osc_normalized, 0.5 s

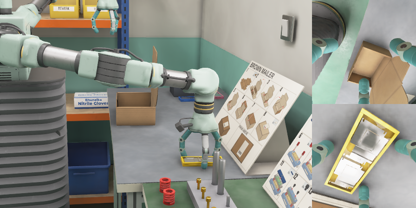R 629 -391 765, 0 0 -100, 15 99 0, 95, tips 0 -55 147, 49 27 147, -48 28 147. L 420 340 1079, 0 0 -100, 71 70 0, 81, tips 0 49 147, 42 -24 147, -42 -24 147. Base. Camera 214 -1596 1288, 21 94 -27, 98 -21 2

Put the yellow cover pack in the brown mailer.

[0.000, 0.000, 0.000, 0.000, 0.000, 0.000, 0.30, 0.000, 0.082, -0.062, -0.057, -0.031, -0.044, 0.051, -0.032, -0.047, 0.002, -0.001, -0.001, 0.000, 0.000, 0.000, -0.15, 0.000, 0.000, 0.000, 0.000, 0.000, 0.000, 0.000, 0.000, 0.000, 0.000, 0.000, 0.000]
